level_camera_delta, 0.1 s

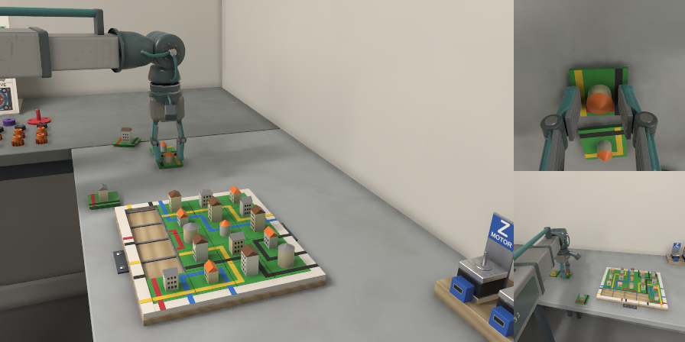R -187 378 1018, 0 100 0, -95 0 -30, 36. Base. Camera 404, 1 38 93, 100 -2 0

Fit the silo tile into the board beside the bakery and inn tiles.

R500500500500500500464 B500500500
